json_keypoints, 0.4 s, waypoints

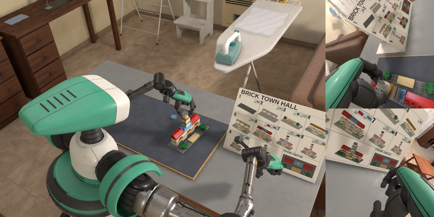R 564 -354 102, 1 1 -100, 98 -22 1, 19, tips 17 23 106, 17 70 108, 6 43 74, -10 40 66, -21 39 60. L 552 98 158, 1 0 -100, -82 57 -1, 24, tips 16 -27 124, 24 -66 126, 6 -67 125, -10 -43 56, -22 -42 51. Base. Camera -217 -744 1148, 46 61 -64, 75 -65 -8
{"right": {"points": [563.3, -354.6, 221.6, 545.3, -349.4, 101.5, 583.0, -357.7, 101.7], "thumb": [17.1, 23.3, 106.3], "index": [16.8, 70.2, 108.1], "middle": [6.3, 43.5, 74.1], "ring": [-9.5, 40.4, 66.5], "little": [-21.4, 39.2, 60.0]}, "left": {"points": [550.8, 98.2, 277.6, 534.2, 110.4, 157.3, 570.5, 85.3, 157.8], "thumb": [15.7, -27.1, 124.0], "index": [24.4, -65.9, 125.6], "middle": [6.4, -66.5, 125.2], "ring": [-10.3, -42.8, 55.8], "little": [-21.9, -41.7, 51.1]}, "base": [0.0, 0.0, 0.000]}

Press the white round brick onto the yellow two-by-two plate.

{"right": {"points": [563.1, -354.6, 221.8, 545.1, -349.4, 101.7, 582.9, -357.7, 101.9], "thumb": [17.6, 22.8, 106.7], "index": [16.9, 70.9, 108.1], "middle": [6.2, 43.4, 74.8], "ring": [-9.5, 40.4, 66.6], "little": [-21.3, 39.2, 60.0]}, "left": {"points": [551.1, 98.0, 273.6, 540.7, 106.0, 153.4, 564.3, 89.6, 153.8], "thumb": [19.0, -53.1, 115.4], "index": [21.4, -51.4, 121.1], "middle": [5.4, -54.5, 120.2], "ring": [-10.4, -43.0, 55.3], "little": [-21.2, -40.8, 51.8]}}
